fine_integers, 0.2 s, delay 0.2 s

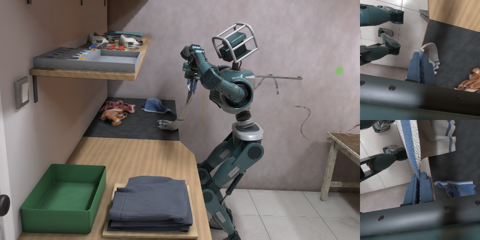R 289 -79 1078, 9 0 -100, 100 1 9, 4. L 291 159 1080, 8 0 -100, 100 0 8, 4. Base. Camera 475 2026 1516, -6 -95 -31, -100 5 6
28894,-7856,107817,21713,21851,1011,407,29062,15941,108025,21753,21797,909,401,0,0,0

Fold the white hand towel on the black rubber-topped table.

29134,-7873,113093,21477,21536,1471,0,29313,15941,113333,21448,21531,1494,0,7,-18,0
